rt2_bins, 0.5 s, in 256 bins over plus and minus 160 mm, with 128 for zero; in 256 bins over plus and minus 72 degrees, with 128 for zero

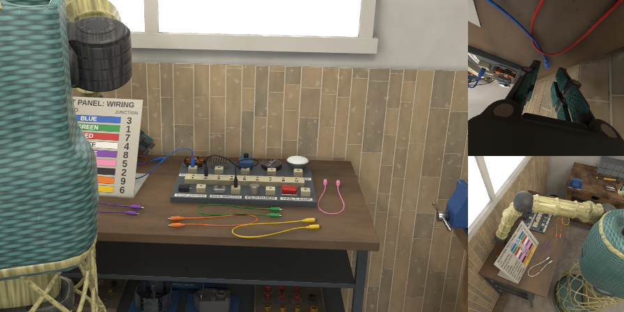R 811 -329 61, 4 -74 -67, 100 6 0, 32. Base. Camera -1227 -275 775, 92 -16 -35, -17 -99 2

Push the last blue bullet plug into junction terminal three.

0 128 109 120 127 128 127 197 128 128 128
